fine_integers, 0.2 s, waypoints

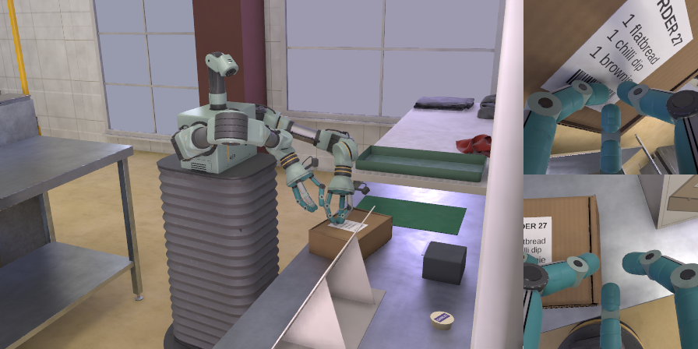R 496 -159 188, 60 -12 -79, -56 -77 -31, 24, tips 0 -20 146, 18 10 146, -18 10 147. L 525 -43 99, 9 -48 -87, 93 -27 25, 11, tips 0 15 146, 10 -5 145, -13 -7 147. Base. Camera 1199 -1646 846, -49 81 -32, 86 51 -3
49568,-15883,18827,-26868,10164,-9726,2404,0,-1976,14637,1751,1000,14642,-1752,994,14682,52504,-4259,9924,21742,15436,-2827,1099,0,1501,14621,953,-469,14479,-1294,-727,14674,0,0,0

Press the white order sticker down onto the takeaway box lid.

49588,-15903,18802,-26879,10164,-9728,2432,0,-1984,14637,1681,955,14603,-1791,1023,14691,52464,-4367,9599,21763,15452,-2867,1647,0,1511,14623,1640,-1058,14834,-1337,-706,14643,0,5,0
